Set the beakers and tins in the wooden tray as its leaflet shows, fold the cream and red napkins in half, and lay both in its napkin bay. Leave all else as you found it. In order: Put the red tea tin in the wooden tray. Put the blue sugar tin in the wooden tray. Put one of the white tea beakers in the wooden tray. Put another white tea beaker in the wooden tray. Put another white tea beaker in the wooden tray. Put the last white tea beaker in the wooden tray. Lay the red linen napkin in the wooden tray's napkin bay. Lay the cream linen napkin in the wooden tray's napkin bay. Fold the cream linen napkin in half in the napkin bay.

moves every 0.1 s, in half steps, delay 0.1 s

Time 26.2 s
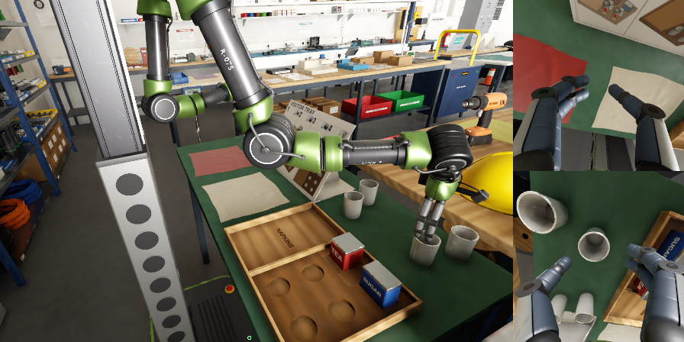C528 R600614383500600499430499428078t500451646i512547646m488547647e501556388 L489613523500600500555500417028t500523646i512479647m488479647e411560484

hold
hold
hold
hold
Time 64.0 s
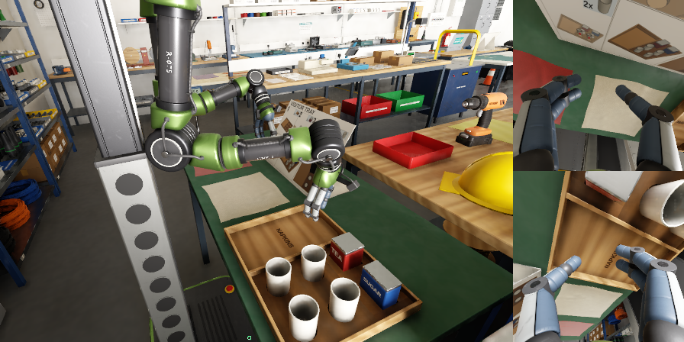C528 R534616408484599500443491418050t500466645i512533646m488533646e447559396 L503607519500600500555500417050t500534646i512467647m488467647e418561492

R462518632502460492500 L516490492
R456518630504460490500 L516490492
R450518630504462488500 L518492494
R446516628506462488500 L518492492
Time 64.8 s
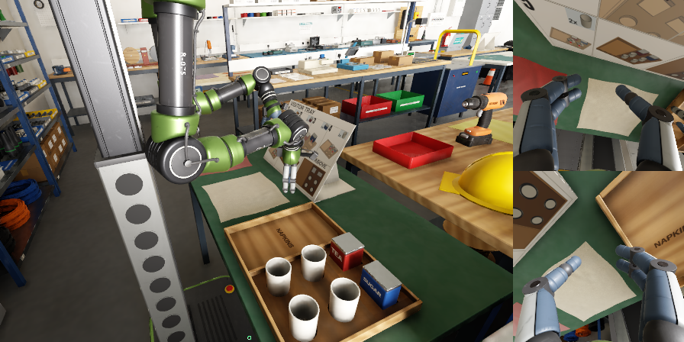C528 R519622452498600496485496401050t500466645i512533646m488533646e452559381 L510605516500600500555500417050t500534646i512467647m488467647e423562495

R474508564506482496500 L508496496
R486504534504490498500
hold
hold
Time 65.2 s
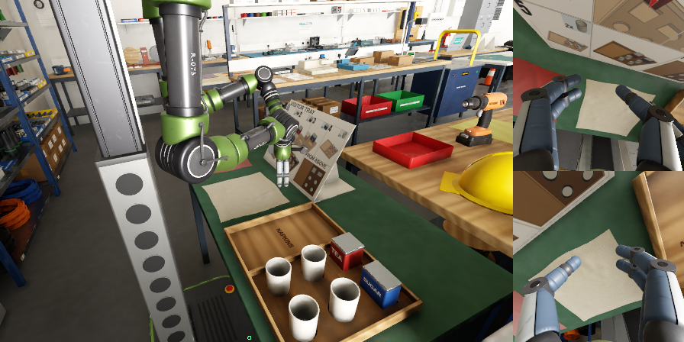C528 R515624463500600499496499400050t500466645i512533646m488533646e458560381 L512604516500600500555500417050t500534646i512467647m488467647e424562495

hold
R498500498 L498498500
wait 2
R498500498 L500498500
hold
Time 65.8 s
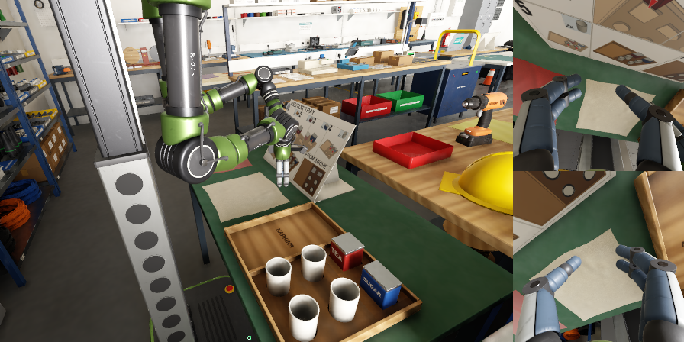C528 R515624463500600499496499400050t500466645i512533646m488533646e458560381 L512604516500600500555500417050t500534646i512467647m488467647e424562495

L500498498
hold
hold
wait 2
B498503499
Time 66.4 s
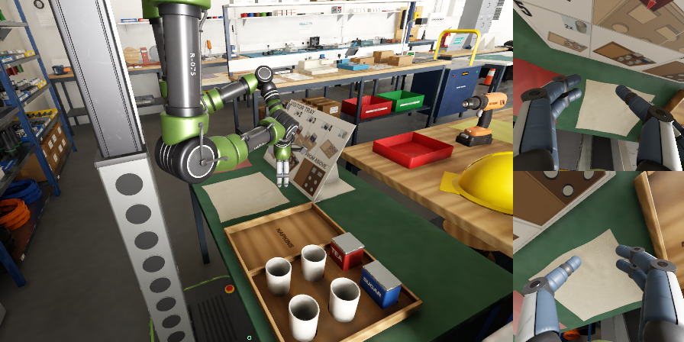C528 R515624463500600499496499400050t500466645i512533646m488533646e458560381 L512604516500600500555500417050t500534646i512467647m488467647e425562496

B492509497
B485516495
B479522494
B473528492
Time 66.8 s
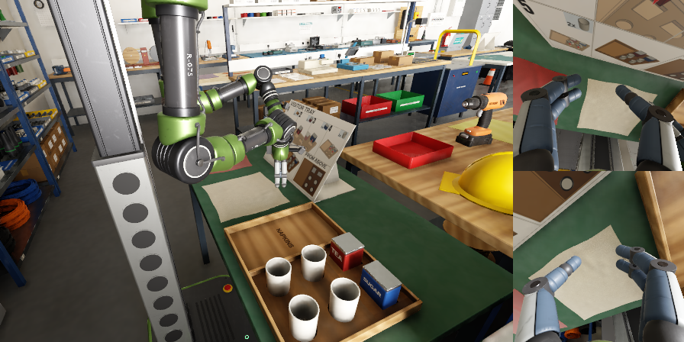C528 R512624464500600499495499400050t500466645i512533646m488533646e453560383 L510604517500600500554501416050t500534646i512467647m488467647e421562497

B468534491
B463539489
B460543488
B457546487
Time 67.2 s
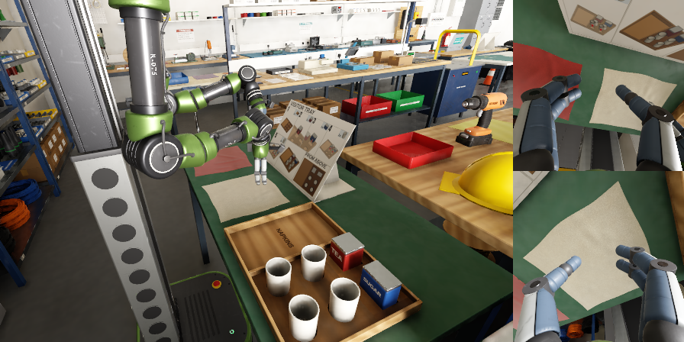C528 R494624470500600499492499400050t500466645i512533646m488533646e434560390 L493604523500600500552500415050t500534646i512467647m488467647e405562505

B454549487
B452551486
B451552485
B451552485
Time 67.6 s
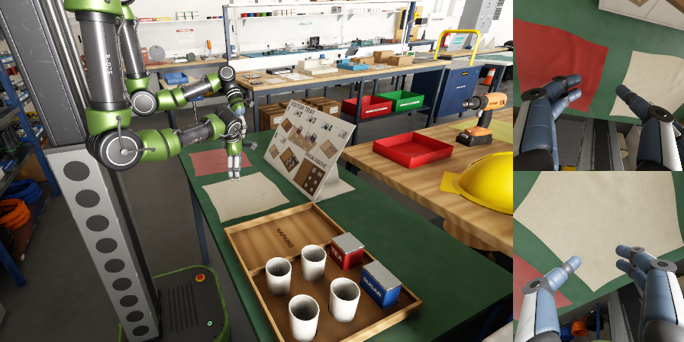C528 R470624479500600499488499401050t500466645i512533646m488533646e406560402 L471604532500600500549500413050t500534646i512467647m488467647e382562518

B452551486
B454550487
B456547487
B459544488
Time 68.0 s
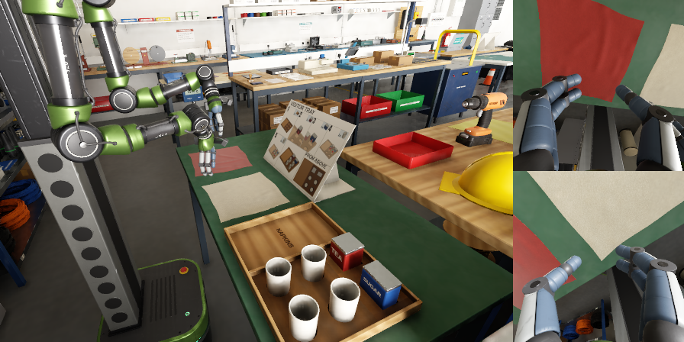C528 R444624490500600499484499401050t500466645i512533646m488533646e378560415 L447604543500600500545500411050t500534646i512467647m488467647e358562532

B462540489
B467536490
B472530491
B477524493
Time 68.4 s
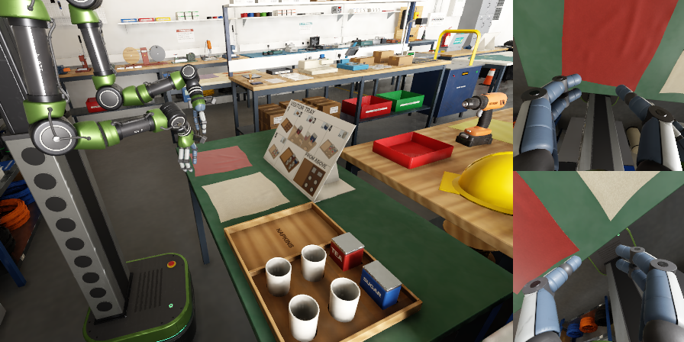C528 R424624499500600499481499402050t500466645i512533646m488533646e355560427 L429604552500600500542500409050t500534646i512467647m488467647e340562545

B483518495
B489511497
B495505499
hold
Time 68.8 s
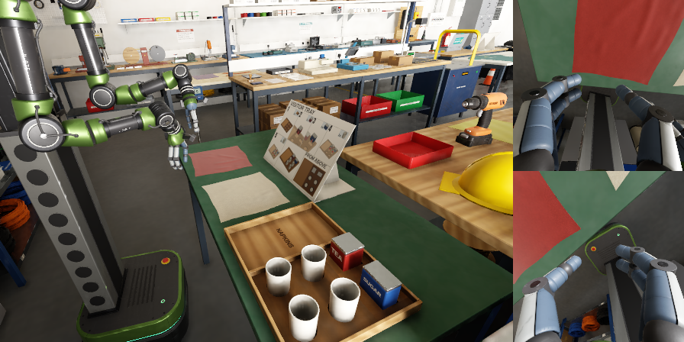C528 R414624504501600499479499402050t500466645i512533646m488533646e345560432 L420604557501600500540500409050t500534646i512467647m488467647e331562551

hold
hold
hold
hold
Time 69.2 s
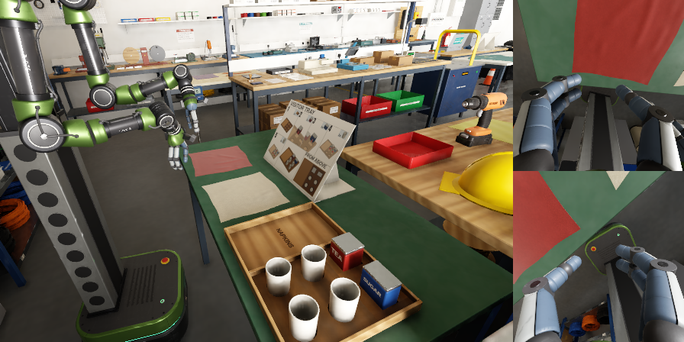C528 R415624504500600499479499402050t500466645i512533646m488533646e344560433 L421604556500600500540500409050t500534646i512467647m488467647e331562551

R497500517500494500500 L514508502
R502502536500486500500 L541520501500502500500
R508504560500478500500 L576534504500504500500
R513506577500470500500 L598544506500506500500
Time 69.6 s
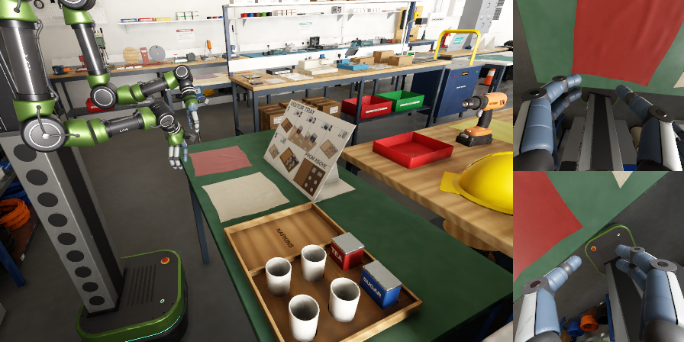C528 R414624506500600499482499402050t500466645i512533646m488533646e346561434 L423605557500600500540500408050t500534646i512467647m488467647e333562551

R515508587500466500500 L609552506500508500500
R513508591500464500500 L612554505500508500500
R512506593502464500500 L610552506502506498500
R509506592502466500500 L610550506502506498500
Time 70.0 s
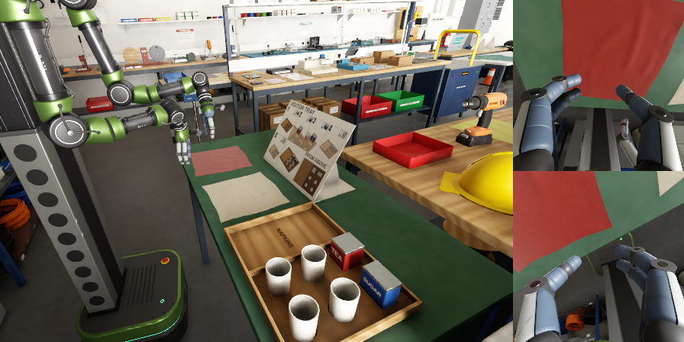C528 R417626520500600499501499400050t500466645i512533646m488533646e356562442 L441614558499600500536500407050t500534646i512467647m488467647e350560555

R509506590502466500500 L609550506502506498500
R510506585500466500500 L604550505500506498500
R510504573500472502500 L588542504500506500500
R507502556500478502500 L567532503
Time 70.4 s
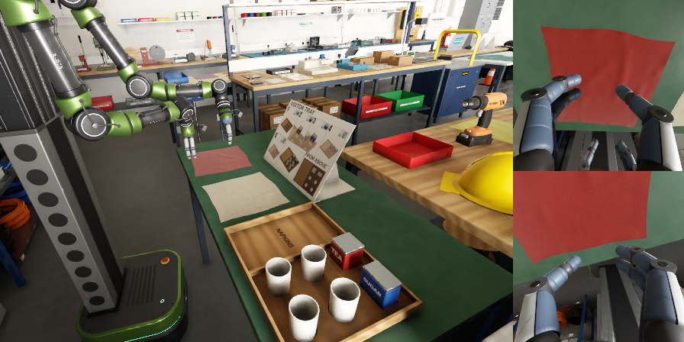C528 R419627536501600499521499402050t500466645i512533646m488533646e367561454 L460623559500600501533501406050t500534646i512467647m488467647e371553559

R501500530 L537516502
R498500512502494500500 L514506500
hold
hold
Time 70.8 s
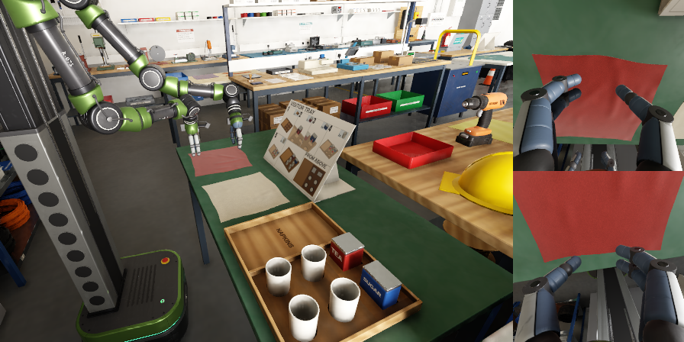C528 R420628544500600499531499405050t500466645i512533646m488533646e371559461 L470628560499600501531501405050t500534646i512467647m488467647e382547561

hold
hold
hold
R500498500
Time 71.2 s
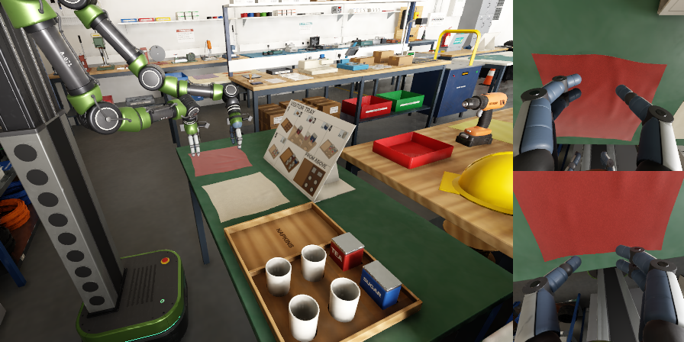C528 R420628543500600499531499405050t500466645i512533646m488533646e371559460 L469628559500600501531501405050t500534646i512467647m488467647e382547561

hold
hold
hold
hold
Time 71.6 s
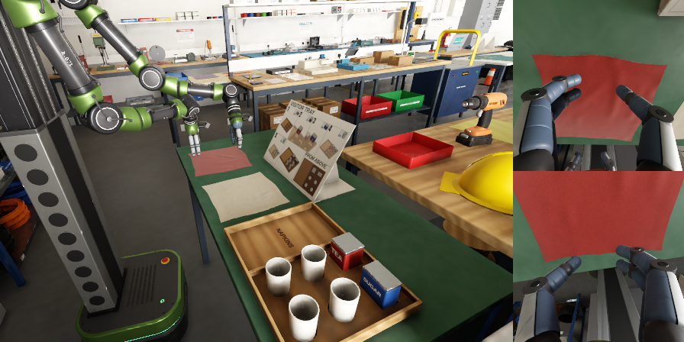C528 R420628544500600499531499405050t500466645i512533646m488533646e371559461 L469628559500600501531501405050t500534646i512467647m488467647e382547561

hold
R506520497 L506518497
R510540496 L510538498
R512558496 L512558498
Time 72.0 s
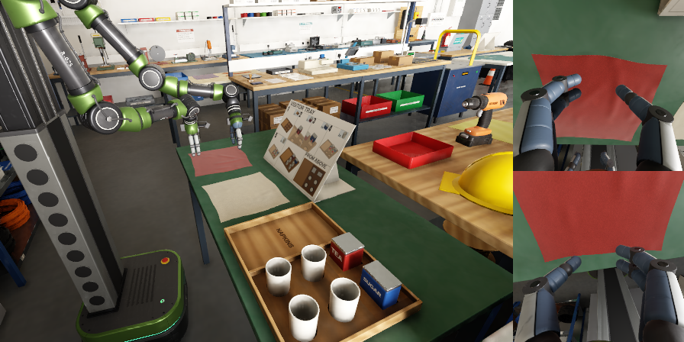C528 R421629543500600499531499405050t500466645i512533646m488533646e372559461 L470629559500600501531501405050t500534646i512467647m488467647e385545561

R510562498 L510562498500500498500
R504554497 L506554499
R500540498 L500538500
R498522498 L496518499
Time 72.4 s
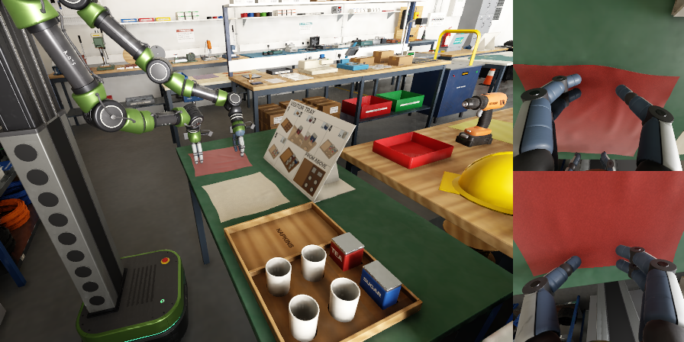C528 R423639543500600499531499405050t500466645i512533646m488533646e374558463 L472639559500600500531500405050t500534646i512467647m488467647e393539562

hold
hold
Rt500500501
Rm500499501
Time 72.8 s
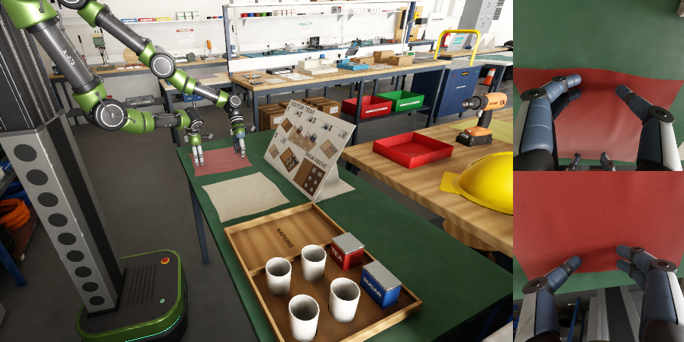C528 R423641543501600500531499405050t500466645i512533646m488534646e375558464 L472640559501600501531500405050t500534645i512467646m488467646e397535563

Rt500503501i500496501m500496501 Lt500496500i500504500m500504500
Rt500505500i500495500 L494506499t500495500i500505500m500505500
R500508498498500500500i500495500m500495500
Rt500506500i500494500m500494500 Lt500501500
Rt500501500i500495500m500499500 Lt500501500i500505500m500505500
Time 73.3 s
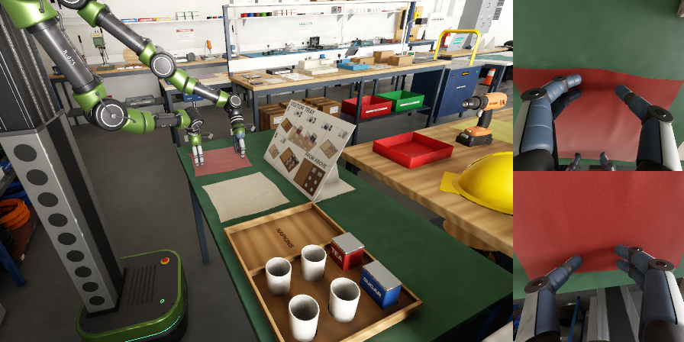C528 R422640543500600500531500405047t500467646i512530647m488534647e375558464 L472640559501600501531500405048t500533646i512468647m488467647e397535563

R499508496i500495500
Ri500494500 Lt500495499i500503499m500503499
Ri500495500 Lt500484497i500511498m500511498
Ri500494500 Lt500475492i500518495m500518495
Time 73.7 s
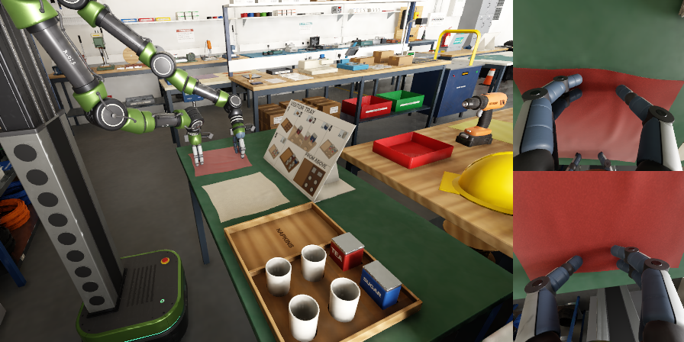C528 R423640544500600499531499405045t500468646i512525647m488534647e375558464 L472640560500600501531501405048t500533645i512469646m488469646e397535563

Lt500474491i500520495m500520495
Rt500506499i500495499m500495499 L495502497500500500500t500481493i500518495m500519495
Rt500516495i500488496m500488497 Lt500489497i500513497m500514497
Rt500526491i500480493m500481495 Lt500493499i500510498m500510498
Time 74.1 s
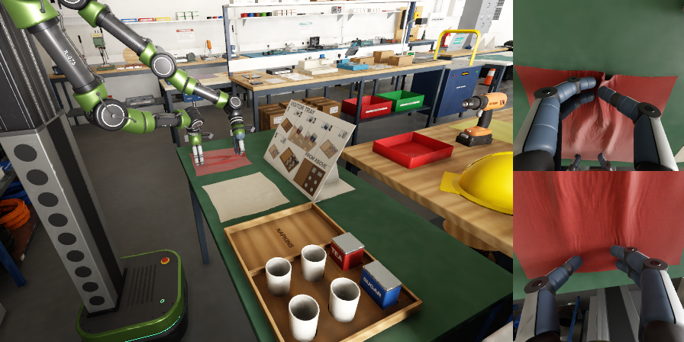C528 R423640543500600499531499405042t500469645i512524647m488531646e375558464 L472641559500600501531501405000t500505637i512490641m488489641e397535563

Rt500525491i500479493m500482495 Lt500494500i500508499m500508499
Rt500517494i500483495m500485496 Lt500493498i500508498m500508498
Rt500510498i500489498m500488498 Lt500492497i500509497m500509498
Rt500490509i500507506m500504505 Lt500491496i500511496m500509497
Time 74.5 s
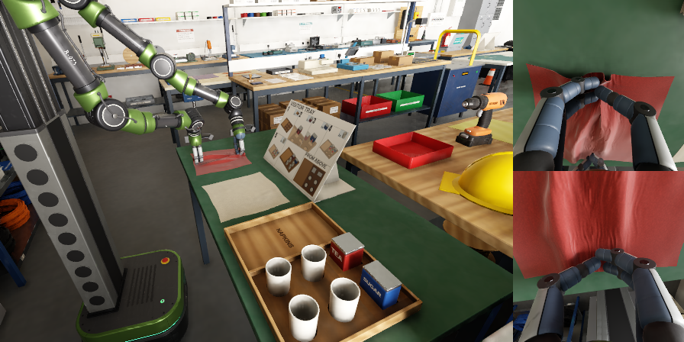C528 R423642543500600499531499405000t500495637i512504640m488511641e375558464 L472641559500600501531501405000t500503638i512493643m488494642e396536563

Rt500489509i500506506m500505506 Lm500509497
R498498498t500493506i500503504m500503504 Lt500490496i500511496m500509497
R495502495t500499502i500500502m500500502
Rt500501501i500498501m500498501 Lt500489495i500511495m500510496
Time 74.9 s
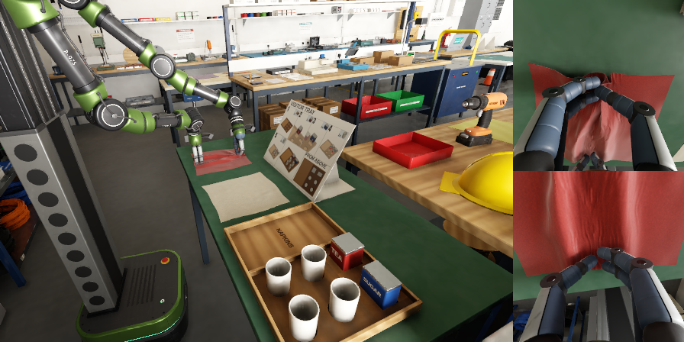C528 R423641544500600499531499405002t500489644i512506646m488511645e375558464 L472641559500600501531501405000t500503639i512494644m488495643e396536563

R495504497t500502501i500497501m500498501 Lt500488495i500512495m500511496
Ri500496501m500497501
Rt500503500i500495500m500496500 L496502499t500488494i500513494m500511495
Rt500504500i500500499m500495500 Lt500487494i500514494m500512495
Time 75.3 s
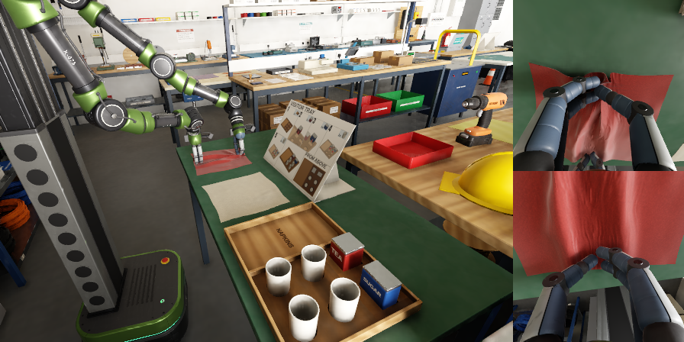C528 R423640543501600499531499405000t500491645i512505647m488509647e375558464 L472641559500600501531501405000t500503640i512493644m488495643e396536563

R496506499t500504501i500501500m500495500 L496502499t500487493i500514493
R496502499t500504501i500501500m500499500 L494498499
R498496498t500505500 L494492499i500515493m500513494
R500488498t500507497i500494498m500494498 L491484497
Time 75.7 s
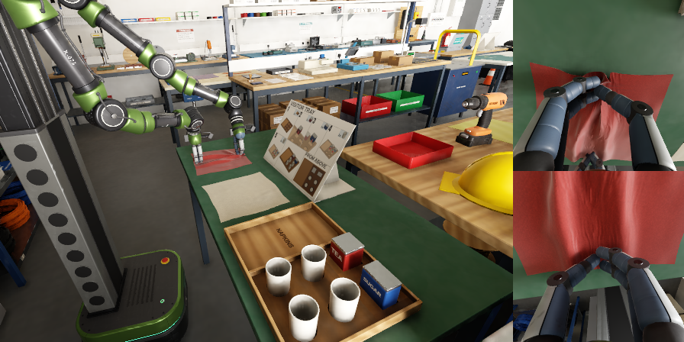C528 R423640543500600499531499405000t500494646i512505647m488508647e375558464 L472641559500600501531501405000t500503640i512494645m488495644e396536563

R502470498t500515491i500487494m500487494 L491470497t500487493
R502448500t500522486i500480490m500480491 L491448495t500487493
R500442498t500522485i500480489m500481490 L493442497m500511495
R500460498t500520487i500481490m500483491 L494458499t500487493
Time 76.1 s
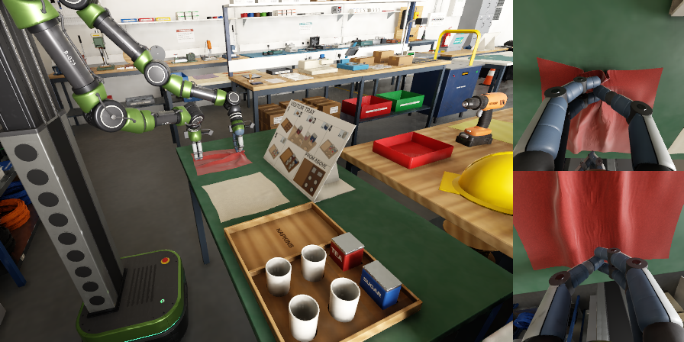C528 R423635543500600499531499405000t500499643i512502646m488503645e374558463 L471635559500600501531501405000t500502640i512494645m488497643e388543561

Rt500509495i500491495m500492496 L496480499
Rt500510494i500491495m500491495
Rt500508496i500492496m500493497 Li500515492m500512494
Rt500506497i500494497m500495498 Lt500487493
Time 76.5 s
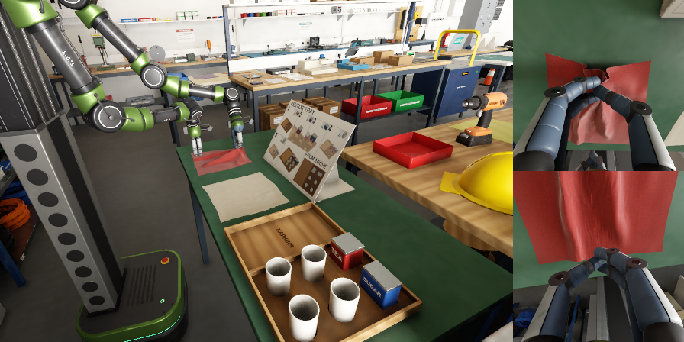C528 R423631543500600499531499405000t500499643i512502646m488503645e373559462 L471631559500600501531501405000t500501640i512494645m488497644e385545561

Rt500501499i500498499m500499499
R496498499t500498500i500501500m500501500
L495498497i500516492
hold
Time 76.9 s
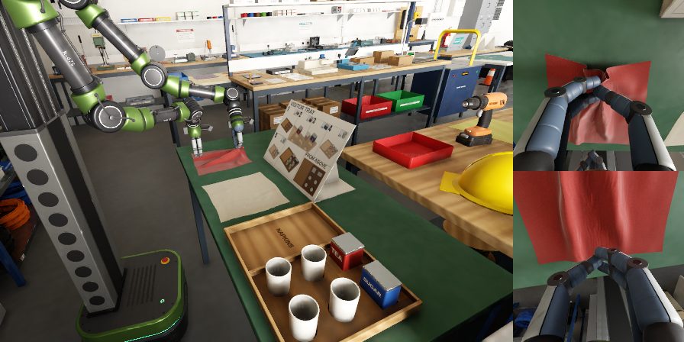C528 R423631543500600499531499405000t500497644i512503646m488504646e373559462 L471631559500600501531501405000t500501640i512494645m488498644e385545561

hold
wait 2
Rt500492501i500507501m500507501
Rt500478503i500518502m500522503
Rt500468502i500531502m500527502
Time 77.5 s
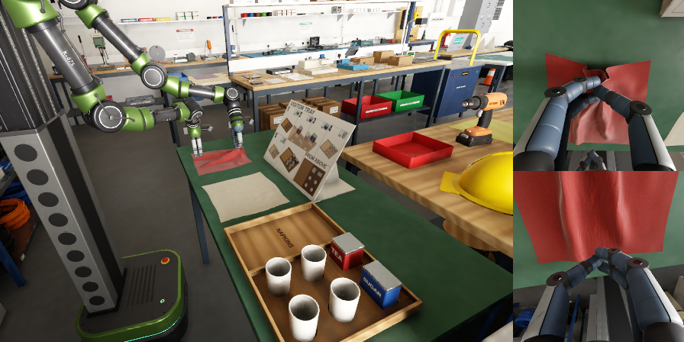C528 R423631543500600499531499405000t500495644i512504646m488505646e373559462 L471631559500600501531501405000t500501640i512494645m488498644e385545561

Rt500473500i500524500m500523500
Rt500483499i500520499m500517499
Ri500510499m500510499
hold
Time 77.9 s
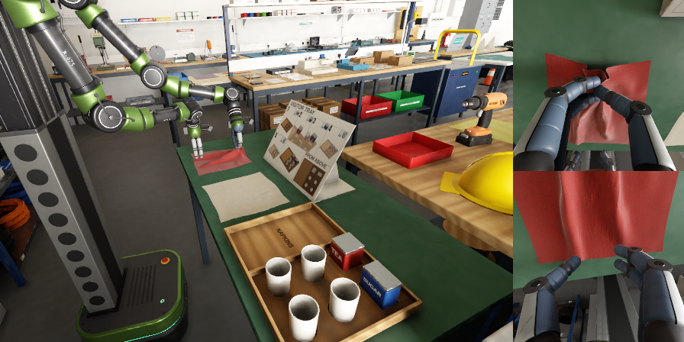C528 R423631543500600499531499405052t500463646i512533647m488533647e373559462 L471631559500600501531501405000t500501640i512494645m488498644e385545561

hold
Rt500501500i500500499m500500499
Rt500501500
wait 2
R503512504
R508528509500498498500
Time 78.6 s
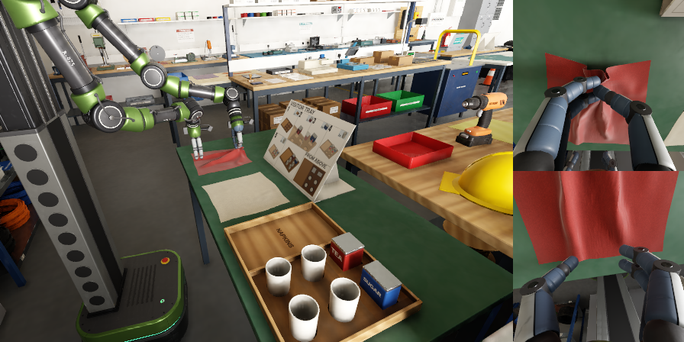C528 R423631543500600499531499405059t500462645i512537646m488537646e373559462 L471631559500600501531501405000t500501640i512494645m488498644e385545561

R508542511
R507548507
R502542502502500500500
R500530500
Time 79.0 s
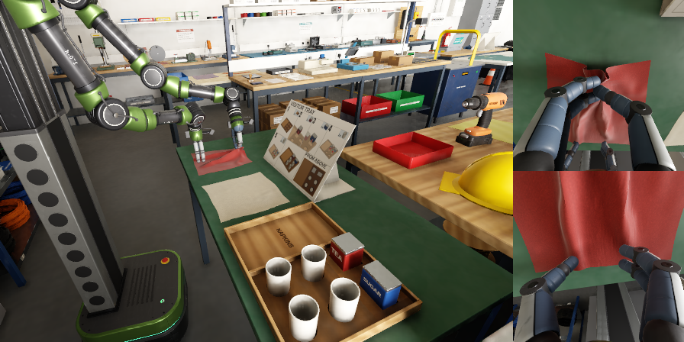C528 R424638545501600499532498405059t500462645i512537646m488537646e376558465 L471632559500600501531501405000t500501640i512494645m488498644e385545561

hold
hold
Ri500500501
Rt500499501m500499501
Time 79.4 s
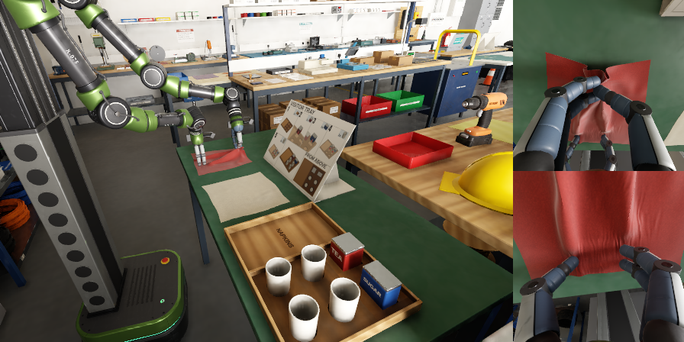C528 R425641545501600500532499405059t500462645i512538646m488538646e377557466 L470631559500600501531501405000t500501640i512494645m488498644e385545561

hold
Rt500501501i500498501m500498501
R497508496t500505500i500495500m500495500
R497508496498500500500
hold
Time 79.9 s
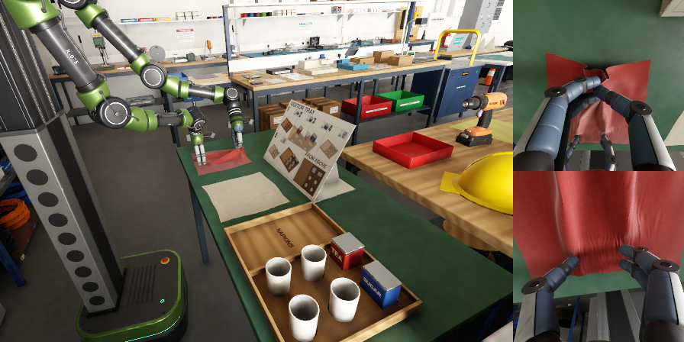C528 R425640545501600500532499405058t500463646i512538647m488538647e377557466 L470631559500600501531501405000t500501640i512494645m488498644e385545561

R497510496t500505500i500495500m500495500
Rt500505500i500495500m500495500
Rt500505500i500495500
hold
Ri500495500m500495500
Rt500501500i500495500
hold
Ri500499500m500499500
Rt500512498i500491499m500491499
Rt500523494i500484496m500484497
